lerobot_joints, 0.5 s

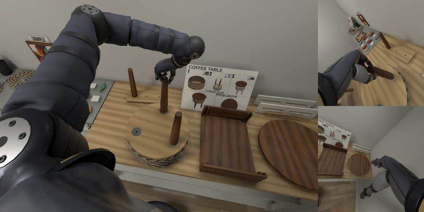R joints 108 71 -67 120 -92 97 -132, 442 -303 1450, 0 0 -100, 100 0 0, 96, tips 15 -12 123, 21 106 124, 4 106 125, -13 107 122, -28 104 102. L joints 97 42 -113 90 76 -104 147, 542 337 1172, 0 0 -100, 18 -98 0, 12, tips 15 -28 125, 15 -66 126, 7 -43 74, -10 -40 66, -21 -39 59. Torso joints 934. Base. Head 37 52. Camera 111 45 1639, 49 37 -78, 60 -80 0
{"right_j1.pos": 108.2, "right_j2.pos": 71.4, "right_j3.pos": -66.9, "right_j4.pos": 120.4, "right_j5.pos": -92.5, "right_j6.pos": 97.5, "right_j7.pos": -132.3, "right_grip.pos": 100, "right_thumb_x.pos": 14.9, "right_thumb_y.pos": -12.1, "right_thumb_z.pos": 123.1, "right_index_x.pos": 21.1, "right_index_y.pos": 105.6, "right_index_z.pos": 124.2, "right_middle_x.pos": 4.0, "right_middle_y.pos": 106.3, "right_middle_z.pos": 125.3, "right_ring_x.pos": -12.5, "right_ring_y.pos": 106.7, "right_ring_z.pos": 121.6, "right_little_x.pos": -28.1, "right_little_y.pos": 104.4, "right_little_z.pos": 102.2, "left_j1.pos": 97.2, "left_j2.pos": 42.0, "left_j3.pos": -112.5, "left_j4.pos": 90.0, "left_j5.pos": 75.8, "left_j6.pos": -103.6, "left_j7.pos": 147.1, "left_grip.pos": 12, "left_thumb_x.pos": 15.1, "left_thumb_y.pos": -28.0, "left_thumb_z.pos": 125.0, "left_index_x.pos": 14.6, "left_index_y.pos": -66.4, "left_index_z.pos": 126.3, "left_middle_x.pos": 6.6, "left_middle_y.pos": -43.2, "left_middle_z.pos": 74.0, "left_ring_x.pos": -10.1, "left_ring_y.pos": -40.4, "left_ring_z.pos": 65.6, "left_little_x.pos": -21.4, "left_little_y.pos": -39.0, "left_little_z.pos": 59.3, "t1.pos": 934.4, "forward.pos": 0.0, "left.pos": 0.0, "turn_left.pos": 0.0, "pan.pos": 37.1, "tilt.pos": 51.6}

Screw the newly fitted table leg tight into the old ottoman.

{"right_j1.pos": 107.5, "right_j2.pos": 71.8, "right_j3.pos": -67.3, "right_j4.pos": 121.1, "right_j5.pos": -93.0, "right_j6.pos": 96.7, "right_j7.pos": -132.0, "right_grip.pos": 100, "right_thumb_x.pos": 14.9, "right_thumb_y.pos": -12.0, "right_thumb_z.pos": 123.1, "right_index_x.pos": 21.1, "right_index_y.pos": 105.6, "right_index_z.pos": 124.3, "right_middle_x.pos": 3.9, "right_middle_y.pos": 106.3, "right_middle_z.pos": 125.3, "right_ring_x.pos": -12.6, "right_ring_y.pos": 106.7, "right_ring_z.pos": 121.6, "right_little_x.pos": -28.2, "right_little_y.pos": 104.3, "right_little_z.pos": 102.2, "left_j1.pos": 100.1, "left_j2.pos": 52.5, "left_j3.pos": -116.6, "left_j4.pos": 106.5, "left_j5.pos": 57.0, "left_j6.pos": -86.7, "left_j7.pos": 118.2, "left_grip.pos": 0, "left_thumb_x.pos": 18.7, "left_thumb_y.pos": -61.9, "left_thumb_z.pos": 109.9, "left_index_x.pos": 21.5, "left_index_y.pos": -32.7, "left_index_z.pos": 110.0, "left_middle_x.pos": 6.7, "left_middle_y.pos": -43.3, "left_middle_z.pos": 68.4, "left_ring_x.pos": -10.1, "left_ring_y.pos": -40.4, "left_ring_z.pos": 61.2, "left_little_x.pos": -20.4, "left_little_y.pos": -39.5, "left_little_z.pos": 55.5, "t1.pos": 940.8, "forward.pos": 0.1, "left.pos": 0.0, "turn_left.pos": 0.0, "pan.pos": 37.0, "tilt.pos": 51.6}
